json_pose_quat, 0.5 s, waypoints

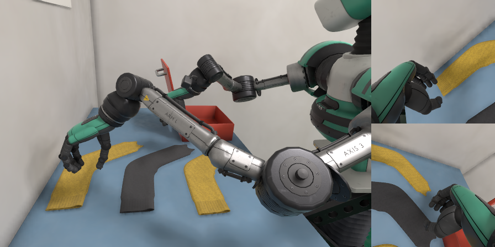R 566 -23 124, 3 -2 -100, 94 -34 3, 30, tips 15 24 124, 21 69 125, 4 69 125, -12 70 122, -28 72 109. L 706 243 110, 5 0 -100, -98 -18 -5, 30, tips 15 -25 124, 21 -69 126, 4 -69 125, -12 -70 122, -27 -72 109. Base. Camera 428 693 418, 12 -92 -37, -99 -15 6
{"right": {"position": [0.566, -0.023, 0.124], "rotation": [0.016, 0.819, 0.574, 0.008], "gripper": 0.030, "thumb": [0.015, 0.024, 0.124], "index": [0.021, 0.069, 0.125], "middle": [0.004, 0.069, 0.125], "ring": [-0.012, 0.070, 0.122], "little": [-0.028, 0.072, 0.109]}, "left": {"position": [0.706, 0.243, 0.110], "rotation": [0.016, -0.768, 0.640, -0.017], "gripper": 0.030, "thumb": [0.015, -0.025, 0.124], "index": [0.021, -0.069, 0.126], "middle": [0.004, -0.069, 0.125], "ring": [-0.012, -0.070, 0.122], "little": [-0.027, -0.072, 0.109]}, "base": [0.000, 0.000, 0.000]}

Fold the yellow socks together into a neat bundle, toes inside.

{"right": {"position": [0.681, -0.022, 0.092], "rotation": [0.018, 0.832, 0.555, 0.016], "thumb": [0.015, 0.025, 0.124], "index": [0.021, 0.069, 0.126]}, "left": {"position": [0.732, 0.254, 0.072], "rotation": [0.017, -0.768, 0.640, -0.018], "thumb": [0.015, -0.024, 0.124]}}
